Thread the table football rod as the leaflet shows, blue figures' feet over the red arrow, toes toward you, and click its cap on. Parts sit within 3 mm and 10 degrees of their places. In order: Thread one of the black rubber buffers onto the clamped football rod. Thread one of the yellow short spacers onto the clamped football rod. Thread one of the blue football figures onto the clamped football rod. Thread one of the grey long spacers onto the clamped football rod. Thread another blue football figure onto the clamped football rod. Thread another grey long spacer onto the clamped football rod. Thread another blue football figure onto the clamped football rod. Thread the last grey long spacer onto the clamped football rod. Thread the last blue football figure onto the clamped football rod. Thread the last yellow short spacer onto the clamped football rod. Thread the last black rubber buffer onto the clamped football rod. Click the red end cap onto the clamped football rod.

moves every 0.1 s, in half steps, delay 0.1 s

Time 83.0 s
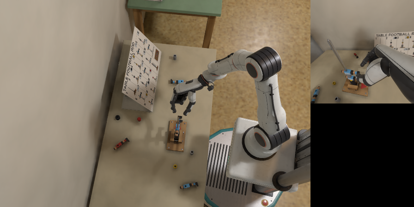C569 R516882391479574436404499530020t522538677i522596678m509562602r486557589l469556582e586748383

R515532616500540500500m500500503r500500503
R513538615500540500500m500500502r500500503l501500502
R513542615500540500500
R514544612502538499500m500500501
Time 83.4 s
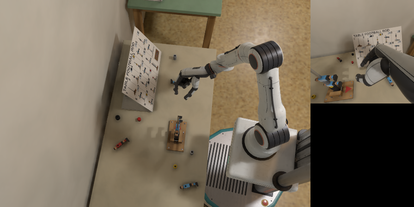C569 R519889417461573444417500556019t522538677i522596678m509562605r486557593l470556584e590755395

R512546613502536499500
R513546610500534500500
R514548612500534500500
R514548612501532502500
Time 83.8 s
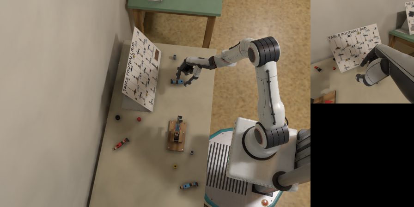C569 R521899442448572454434500575019t522538677i522596678m509562605r486557593l470556585e592766405

R510550610503532501500
R510550610503532501500
R512552609501532502500
R512552609501532502500
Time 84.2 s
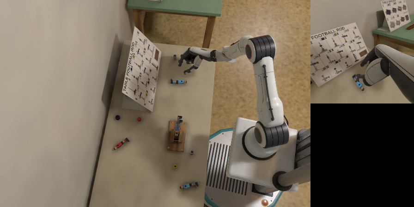C569 R523910468438571466452500588019t522538677i522596678m509562605r486557593l470556585e593779415

R509548598501530502500
R506546590501528502500
R505542574503526501500
R503536561503524501500
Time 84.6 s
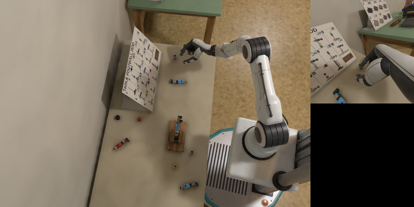C569 R525921490432570478470501595019t522538677i522596678m509562605r486557593l470556585e593793421

R497526538503520501500
R496520522501518502500
R497512507
hold
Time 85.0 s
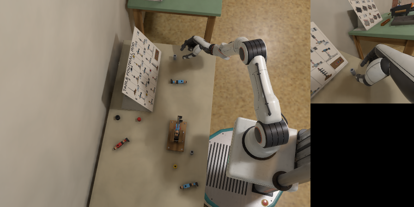C569 R525927498429569487483501598019t522538677i522596678m509562605r486557593l470556585e592798422

R499498498
hold
hold
hold
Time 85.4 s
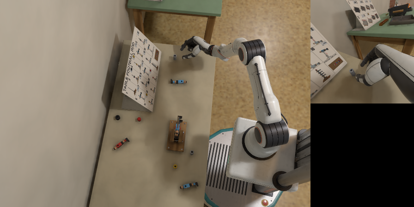C569 R525927498429569488483500599019t522538677i522596678m509562605r486557593l470556585e591798422

hold
R501496497
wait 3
R487504495
R473508492
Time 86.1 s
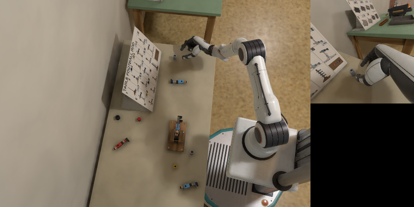C569 R525927498429569488483500599019t522538677i522596678m509562605r486557593l470556585e590798422

R459514490
R456516489
R464522491502502499500
R475526493
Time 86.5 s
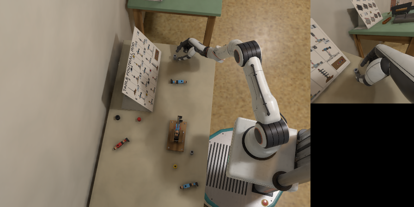C569 R516931496429569488483500599019t522538677i522596678m509562605r486557593l470556585e585802421

R487522495
R493514497
R499506498
hold
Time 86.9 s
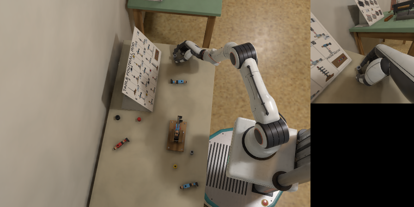C569 R513935496429570488484500599019t522538677i522596678m509562605r486557593l470556585e583805422

hold
hold
R501496497t500506500i500494500
hold
R502498496t500506500i500494500
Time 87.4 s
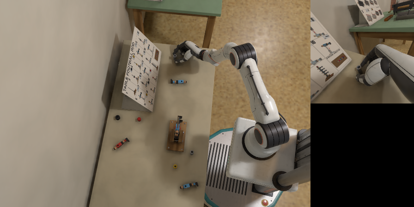C569 R513935496429570489484500599015t522541677i522593679m509562605r486557593l470556585e583805422

Rt499505500i500493500
Rt499505500i500493500
Rt500505500i501493500
Rt500502500
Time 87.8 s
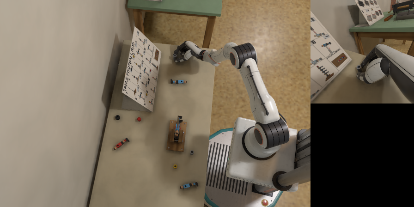C569 R513935495429570489484500599005t521547677i522585679m509562605r486557593l470556585e583805422

Rt501506498i501492498m500500499r500500499l500500499
Rt501513496i502486495m500500495r500500496l500500496
Rt502519494i503482493
R499494498m500500495r500500496l501501496
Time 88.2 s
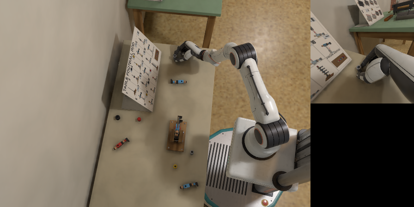C569 R513936495429570489484500599004t521547677i523583678m509562602r486557591l470556582e583805422

R499482498t502520494i503482494m500500496r500500496l501501496
R499466496500498500500m500500496r500500496
R500452478500492500500m500500496r500501496l500501497
R498444458500484500500t502519494m500500496r500501496l500501497
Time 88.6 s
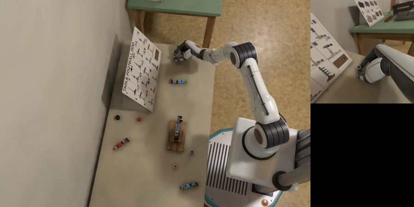C569 R513931495429570488483500599003t521548677i523583679m509562597r486557586l470557578e584799420

R496434435500480500500m500500496r500501496l500501497
R495424419500480500500m500500496r499501496l500501497
R494420410498478501500m500500496l500501497
R492420408498476501500
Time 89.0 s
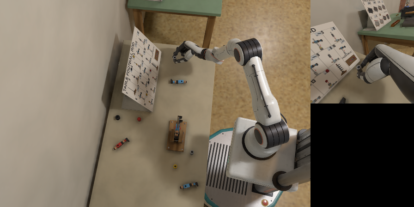C569 R512916479432570480471499596003t521548677i523583679m509563592r486559581l469559574e585782414

R494420407498476501500t503518494m500501497r500502499
R495416404498474501500
R497418407497472499500
R497416407497470499500
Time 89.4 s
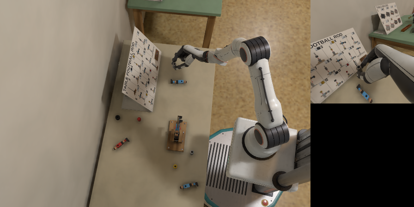C569 R511898459436570469455499590003t521549676i523583679m509563589r486560580l469559573e587764403

R500416408497470502500
R502414408497470502500
R504414407498470501500
R505416405497468499500
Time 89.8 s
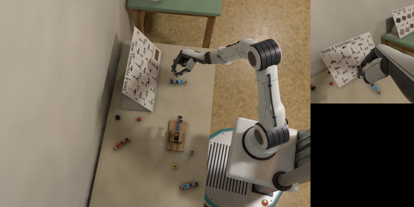C569 R511880439443570457439499579003t521549676i523583679m509564589r486560580l469559572e590751389

R505418405497468499500
R506420403497470499500
R506424399498470501500
R505428397498472501500
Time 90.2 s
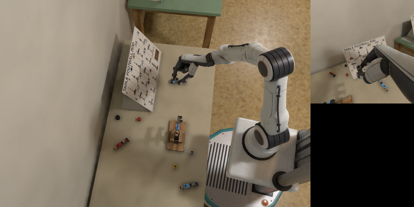C569 R513863418454570446424499565003t521549676i523583679m509564589r486560580l469559572e595740371

R502430394497476499500
R501434392497478499500
R500438391496478501500
R498444392496480501500
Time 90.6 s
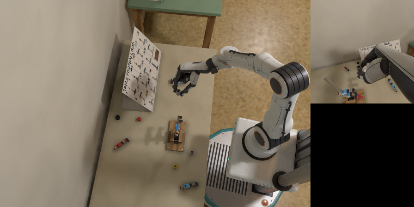C569 R513848394463571439414499552003t521549676i523583679m509564589r486560580l469559572e601734352

R498452402498482501500
R496460410498484501500
R495472426497488499500
R495484440497490499500
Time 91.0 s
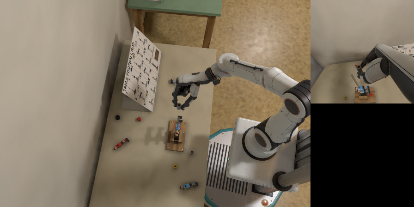C569 R513839373470571436409500542003t522549676i523583679m509564589r486560580l469559572e609733337

R496500459497492502500
R496512481
R498512494498498501500t504518495r499501499
hold
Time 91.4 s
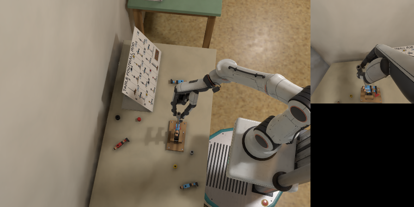C569 R512840366473570434407500538003t522549676i523583679m509564589r486560580l469559572e609733337

hold
hold
hold
hold
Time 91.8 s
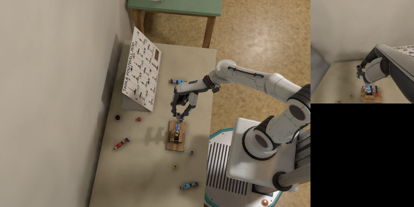C569 R512840366473570434407500537004t523548677i523583679m509564589r485561579l469559572e609733337

R499500503
hold
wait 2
R501500502
R502500503
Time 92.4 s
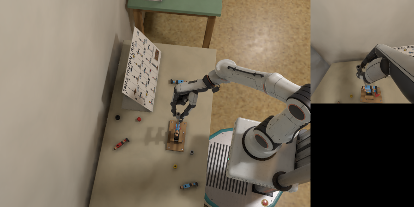C569 R512840366473570434407500537004t523548677i523583679m509564589r485561579l469559572e609733337

R503504505
R502508503
R500510500
R502512499
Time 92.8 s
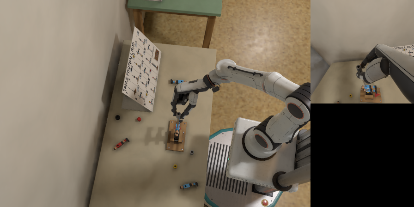C569 R512842367473570434407500537004t523548677i523583679m509564589r485561579l469559572e608733339

R502512499
R500510500
R500510500
R501510502
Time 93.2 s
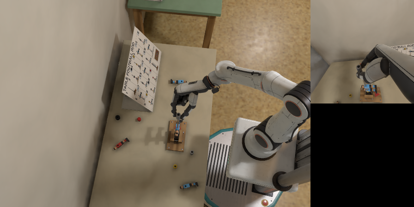C569 R512844367473570434407500537004t523548677i523583679m509564589r485561579l469559572e607733341

R501508502
hold
hold
hold
R500514500t501518494
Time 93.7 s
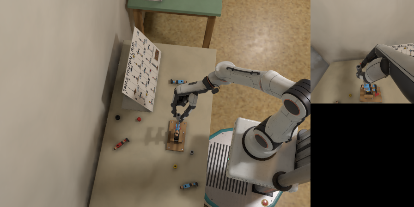C569 R512845367473570433407500537004t523548677i523583679m509564589r485561579l469559572e606733341

R500532500
R500552500
R501568502
R501582502
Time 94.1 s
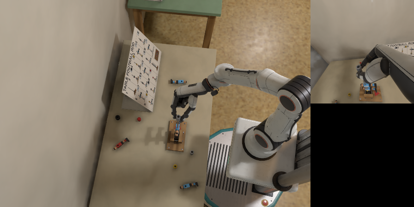C569 R512854367473570433407500537004t523548677i523583679m509564589r485561579l469559572e599734350

R500588500
R500588500
R501580502
R501568502
